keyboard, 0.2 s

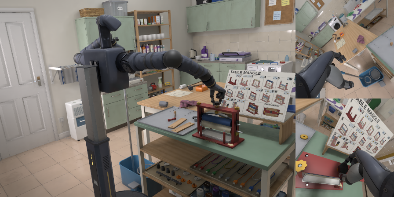R 398 455 1446, -1 100 0, 90 1 44, 18, tips 15 24 124, 15 70 125, 7 44 64, -10 41 57, -22 41 52. L -242 189 2083, -1 100 0, -74 0 -67, 75, tips 15 -2 125, 24 -92 125, 6 -92 126, -10 -40 66, -21 -40 59. Base. Camera 701, -2 26 97, 100 8 0

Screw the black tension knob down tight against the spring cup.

R> d1 e16 x15 ring 0 1 -1
